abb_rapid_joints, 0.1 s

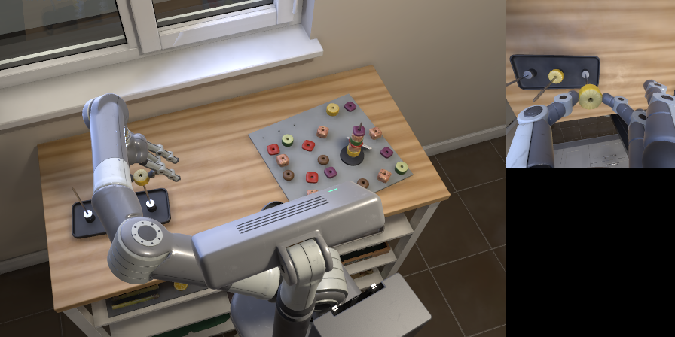R joints -69 63 -78 88 27 97 67, 600 221 1043, -4 -10 -99, -33 -94 11, 38, tips 0 -32 175, 30 100 175, 0 29 178, -30 99 175. Torso joints 815. Base. Camera -228 314 2266, 48 -26 -84, -48 -88 0
MoveAbsJ [-68.6,63.1,-77.8,88.2,26.6,96.8,66.8], vmax, fine, tool0;
g_MoveTo 38.5;
Set_thumb [0.0,-32.5,175.4];
Set_index [30.3,99.8,174.7];
Set_middle [0.0,29.3,177.5];
Set_ring [-30.3,98.5,175.1];
Set_torso [815.0];
Set_base [0.0,0.0,0.0];

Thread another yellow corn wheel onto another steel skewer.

MoveAbsJ [-64.5,63.8,-73.9,85.6,25.9,99.5,65.3], vmax, fine, tool0;
g_MoveTo 24.0;
Set_thumb [0.0,-24.6,173.4];
Set_index [30.3,99.5,174.9];
Set_middle [0.0,19.0,175.1];
Set_ring [-30.3,98.7,175.1];
Set_base [0.0,0.1,0.0];
